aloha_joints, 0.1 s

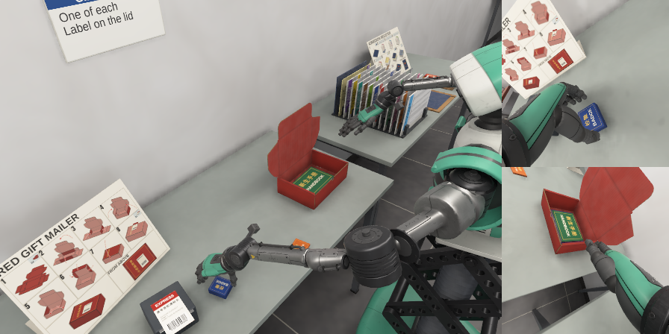R joints 106 87 -106 118 93 -51 -10, 446 -302 149, -5 -3 -100, 79 62 -6, 30, tips 55 104 74, 27 143 97, 5 154 102, -18 145 98, -40 123 85. L joints 95 72 -115 71 92 -28 14, 562 536 44, 1 -4 -100, -98 -20 0, 75, tips 15 -3 125, 21 -92 126, 4 -94 125, -12 -94 121, -28 -95 107. Torso joints 251. Base. Camera 62 977 930, 50 -63 -59, -81 -59 -6
[1.656, 1.262, -2.006, 1.238, 1.601, -0.483, 0.250, 0.78, 0.015, -0.003, 0.125, 0.021, -0.092, 0.126, 0.004, -0.094, 0.125, -0.012, -0.094, 0.121, -0.028, -0.095, 0.107, 1.847, 1.521, -1.852, 2.052, 1.620, -0.882, -0.171, 0.31, 0.055, 0.104, 0.074, 0.027, 0.143, 0.097, 0.005, 0.154, 0.102, -0.018, 0.145, 0.098, -0.040, 0.123, 0.085, 0.251, 0.000, 0.000, 0.000]

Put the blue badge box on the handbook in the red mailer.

[1.603, 1.232, -2.005, 1.200, 1.623, -0.434, 0.242, 0.72, 0.015, -0.008, 0.125, 0.021, -0.089, 0.126, 0.004, -0.091, 0.125, -0.012, -0.094, 0.121, -0.028, -0.096, 0.107, 1.847, 1.521, -1.852, 2.051, 1.621, -0.882, -0.171, 0.30, 0.055, 0.104, 0.074, 0.027, 0.143, 0.097, 0.005, 0.153, 0.102, -0.018, 0.145, 0.098, -0.040, 0.122, 0.085, 0.251, 0.000, 0.000, 0.000]
